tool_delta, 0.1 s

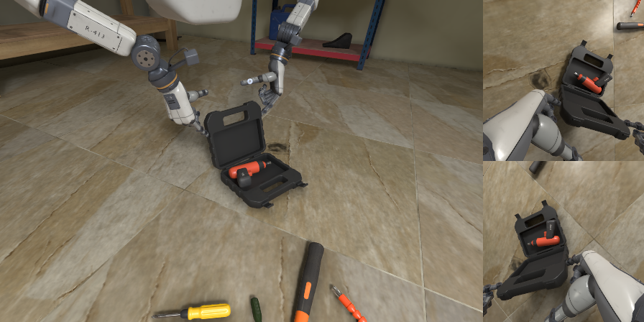R -95 301 660, 46 48 75, 3 83 -55, 72, tips 15 -12 123, 15 105 124, 6 44 75, -10 40 66, -22 39 59. L 46 299 773, -83 49 -28, -54 -83 16, 70, tips 15 12 123, 13 -102 124, 6 -44 74, -10 -40 66, -21 -39 60. Camera 490, 1 57 82, 100 -2 0

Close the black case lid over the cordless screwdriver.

R471500521502500499499t500500500i502500500m500500500r500500500l500500500 L471499523497501501499t500500500i503502501m500500500r500500500l500500500
